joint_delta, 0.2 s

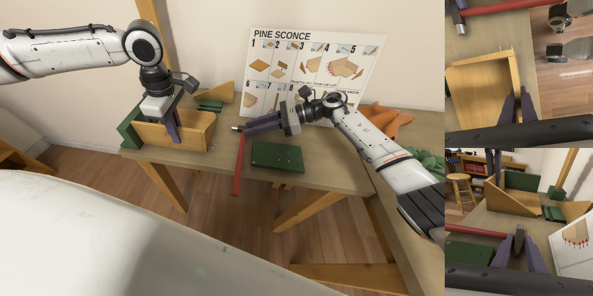R joints 64 13 -60 53 -66 73 -77, 551 70 22, -16 85 -49, 98 18 0, 31. L joints 102 62 -97 118 96 -91 -25, 395 270 57, 1 0 -100, -99 -16 -1, 10. Torso joints 292. Base. Head 20 52. Camera 141 25 414, 58 21 -79, 34 -94 0

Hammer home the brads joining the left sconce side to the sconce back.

R501501500501500501501500 L499504499501499500496490 B500500500 E499500
